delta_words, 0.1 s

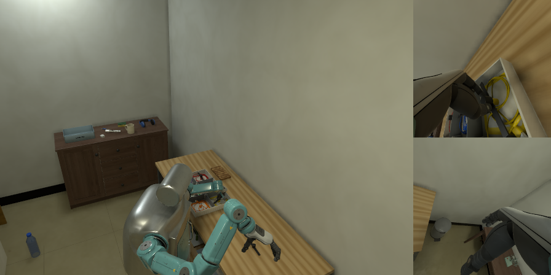R 222 867 750, 0 100 0, 98 0 -22, 96, tips 15 -12 123, 21 106 124, 4 106 125. L 132 1361 1674, -27 94 22, -62 1 -79, 7, tips 15 -32 124, 15 -63 125, 6 -45 63. Base. Camera 1406, 1 46 89, 100 -3 0

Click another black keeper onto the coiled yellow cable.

R right 1 away 1 tipaway 0 L down 12 tipaway 0 close 7t503481494i503517494m500500500 B500500500
